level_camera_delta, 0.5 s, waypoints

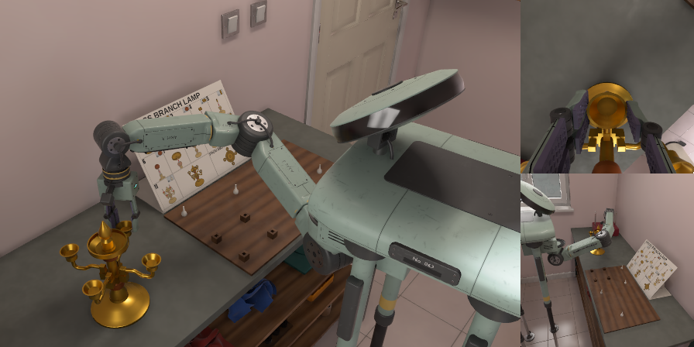R -331 892 989, -1 100 -6, 99 0 -14, 43. Base. Camera 1903, 1 59 81, 100 -2 0

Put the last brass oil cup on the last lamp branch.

R500503500500500500517 B500500500
